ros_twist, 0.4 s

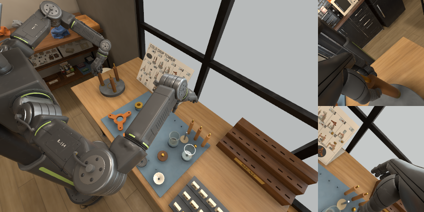R 519 -443 335, 0 0 -100, 100 0 0, 81, tips 13 -10 103, 18 89 104, 3 90 105, -11 90 102, -24 88 86. L 422 214 147, 0 0 -100, 100 1 0, 22, tips 13 -22 104, 20 -56 106, 5 -56 106, -8 -36 47, -18 -35 43. Base. Camera 169 -658 820, 44 44 -78, 74 -67 3

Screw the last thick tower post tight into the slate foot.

right_twist: {linear: {x: 0.000, y: 0.000, z: 0.000}, angular: {x: 0.00, y: 0.00, z: 0.00}}
right_gripper: {position: 0.081}
right_thumb: {thumb_x: 0.000, thumb_y: 0.000, thumb_z: 0.000}
right_index: {index_x: 0.000, index_y: 0.000, index_z: 0.000}
right_middle: {middle_x: 0.000, middle_y: 0.000, middle_z: 0.000}
right_ring: {ring_x: 0.000, ring_y: 0.000, ring_z: 0.000}
right_little: {little_x: 0.000, little_y: 0.000, little_z: 0.000}
left_twist: {linear: {x: 0.000, y: -0.002, z: 0.000}, angular: {x: 0.01, y: 0.00, z: 1.58}}
left_gripper: {position: 0.029}
left_thumb: {thumb_x: 0.000, thumb_y: 0.009, thumb_z: 0.000}
left_index: {index_x: 0.000, index_y: -0.009, index_z: 0.000}
left_middle: {middle_x: 0.000, middle_y: -0.009, middle_z: 0.001}
left_ring: {ring_x: 0.000, ring_y: 0.000, ring_z: 0.000}
left_little: {little_x: 0.000, little_y: 0.000, little_z: 0.000}
cmd_vel: {linear: {x: 0.000, y: 0.000}, angular: {z: 0.000}}
